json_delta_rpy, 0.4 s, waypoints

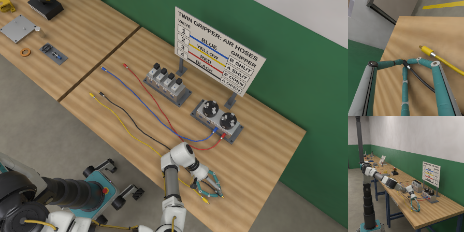R 510 -582 891, 2 -79 -61, -1 61 -79, 15, tips 0 -16 198, 12 4 197, -13 4 197. Camera 319 -464 1998, 29 25 -92, 67 -74 1

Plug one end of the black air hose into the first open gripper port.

{"arm": {"position": {"x": -1.5, "y": 0.0, "z": -2.7}, "rotation": {"roll": 0.3, "pitch": 0.1, "yaw": -0.4}, "grip": 0.00, "thumb": {"thumb_x": 0.0, "thumb_y": 7.8, "thumb_z": -1.7}, "index": {"index_x": -9.5, "index_y": -1.7, "index_z": -2.0}, "middle": {"middle_x": 9.6, "middle_y": -1.7, "middle_z": -2.1}}}
